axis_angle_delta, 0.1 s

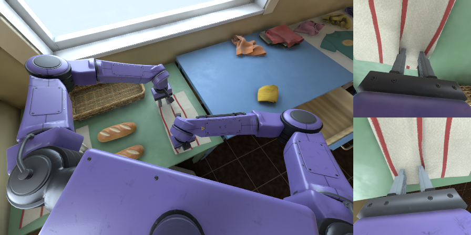R 284 30 804, 1 -2 -100, 60 -80 2, 31. L 493 187 804, 1 -2 -100, -60 80 -2, 31. Base. Head 14 63. Camera 110 16 1426, 44 11 -89, 25 -97 0

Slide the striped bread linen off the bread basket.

right position: 0.3 -0.4 -0.1; gripper: 3.7
left position: 0.3 -0.4 -0.1; rotation: -0.98 -0.12 0.13 0.1; gripper: 3.7
base: 0.0 0.0 0.0
head: -0.1 -0.1
